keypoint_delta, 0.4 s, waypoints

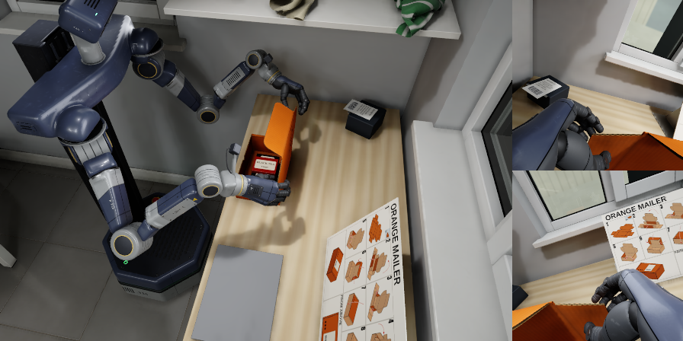R 55 888 710, 44 59 68, 84 -1 -54, 30, tips 15 25 124, 21 70 125, 4 71 125, -13 69 122, -28 70 109. L 128 888 1026, 10 59 -80, -99 1 -13, 29, tips 15 -26 124, 21 -69 125, 4 -70 125, -13 -69 121, -28 -71 109. Base. Camera 1872, -1 76 65, 100 1 0

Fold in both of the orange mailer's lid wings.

R501501501508499495491500506t500500500i500498501m500497500r500497500l500498500 L500501500509499501490500498t500497501i500505500m500504500r500503500l500503500 B500500500
